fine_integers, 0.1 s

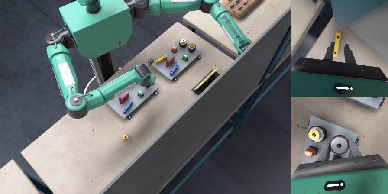R 390 111 943, -22 19 -96, 69 72 -1, 49. L 630 655 922, 19 19 -96, 70 -71 0, 28. Camera 1210 -255 2420, -44 19 -88, 48 87 -6
38984,11145,94328,-10652,-26523,-1412,4886,63035,65535,92174,-27909,-11389,-3840,2755

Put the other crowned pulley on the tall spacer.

39039,11114,93839,-10663,-26539,-1422,4395,63052,65512,92195,-27909,-11387,-3844,2755
